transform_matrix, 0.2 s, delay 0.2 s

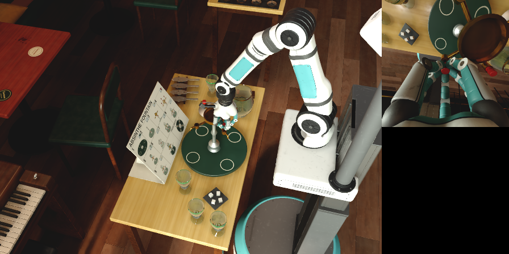R 411 -89 299, 0 0 -100, -68 -73 0, 13, tips 0 -14 146, 14 -5 146, 9 12 146, -8 12 146, -13 -5 146. Base. Camera 204 952 1609, 21 -59 -78, -96 -27 -5
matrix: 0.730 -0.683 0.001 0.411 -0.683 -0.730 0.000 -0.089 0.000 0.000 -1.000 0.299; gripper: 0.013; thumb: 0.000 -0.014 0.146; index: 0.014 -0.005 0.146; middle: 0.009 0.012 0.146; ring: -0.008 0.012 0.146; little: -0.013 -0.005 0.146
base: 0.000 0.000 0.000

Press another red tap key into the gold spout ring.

matrix: 0.730 -0.683 0.001 0.411 -0.683 -0.730 0.001 -0.088 0.000 -0.001 -1.000 0.283; gripper: 0.000; thumb: 0.000 0.000 0.138; index: -0.006 0.000 0.133; middle: -0.004 -0.005 0.132; ring: 0.005 -0.004 0.133; little: 0.007 0.002 0.133
